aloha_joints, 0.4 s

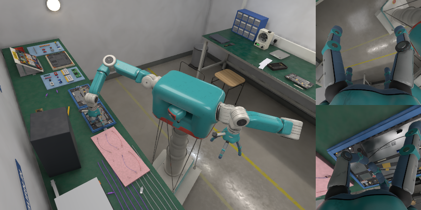R joints 29 100 -51 107 -87 63 20, 341 -538 28, 0 0 -100, -100 3 0, 3, tips 0 -8 111, 92 0 112, 0 9 111, -86 0 116. L joints 116 102 -75 130 -51 103 -33, 271 341 339, 0 0 -100, 0 -100 0, 126, tips 0 73 123, 73 0 123, 0 -73 123, -73 0 123. Torso joints 405. Base. Camera 1032 364 1181, -65 -37 -67, -55 84 7
[2.017, 1.778, -1.304, 2.261, -0.885, 1.802, -0.583, 1.00, 0.000, 0.073, 0.123, 0.073, 0.000, 0.123, 0.000, -0.073, 0.123, -0.073, 0.000, 0.123, 0.501, 1.744, -0.883, 1.870, -1.516, 1.101, 0.344, 0.03, 0.000, -0.008, 0.111, 0.092, 0.000, 0.112, 0.000, 0.009, 0.111, -0.086, 0.000, 0.116, 0.405, 0.000, 0.000, 0.000]

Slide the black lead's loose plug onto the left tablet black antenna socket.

[2.017, 1.778, -1.304, 2.261, -0.885, 1.802, -0.583, 1.00, 0.000, 0.073, 0.123, 0.073, 0.000, 0.123, 0.000, -0.073, 0.123, -0.073, 0.000, 0.123, 0.409, 1.899, -0.914, 1.771, -1.318, 0.996, 0.468, 0.02, 0.000, -0.008, 0.111, 0.095, 0.000, 0.109, 0.000, 0.008, 0.111, -0.095, 0.000, 0.109, 0.405, 0.000, 0.000, 0.000]
